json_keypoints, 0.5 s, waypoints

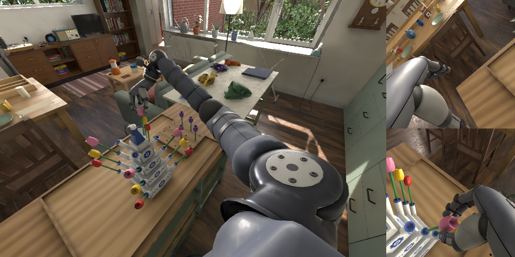R 629 -272 326, -44 33 -83, 82 53 -21, 21, tips 15 27 125, 24 63 125, 6 63 126, -10 42 56, -22 42 51. L 534 295 454, 0 0 -100, -100 0 0, 96, tips 15 12 123, 21 -106 124, 4 -106 125, -13 -107 122, -28 -104 102. Base. Head -46 43. Camera 108 -59 703, 51 -52 -68, -72 -70 0
{"right": {"points": [681.5, -312.3, 425.8, 612.4, -283.0, 330.0, 645.7, -261.3, 321.3], "thumb": [15.1, 27.4, 124.6], "index": [24.5, 63.2, 125.2], "middle": [6.1, 62.9, 126.1], "ring": [-9.8, 42.4, 56.0], "little": [-21.9, 41.8, 51.1]}, "left": {"points": [533.9, 295.2, 574.0, 476.0, 295.1, 454.0, 592.0, 295.1, 454.1], "thumb": [15.1, 12.0, 123.1], "index": [21.1, -105.7, 124.2], "middle": [4.0, -106.2, 125.3], "ring": [-12.5, -106.9, 121.5], "little": [-28.1, -104.4, 102.2]}, "base": [0.0, 0.0, 0.000], "head": [-0.800, 0.751]}

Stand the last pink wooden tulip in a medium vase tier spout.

{"right": {"points": [683.9, -314.3, 430.6, 604.6, -291.8, 337.4, 658.2, -256.7, 323.3], "thumb": [15.0, 14.9, 124.7], "index": [24.1, 76.6, 125.3], "middle": [6.1, 77.8, 125.6], "ring": [-9.8, 41.9, 59.5], "little": [-20.9, 39.3, 53.6]}, "left": {"points": [533.8, 295.0, 574.1, 475.9, 295.0, 454.0, 591.9, 295.0, 454.1]}, "base": [0.2, 0.0, 0.000], "head": [-0.798, 0.751]}
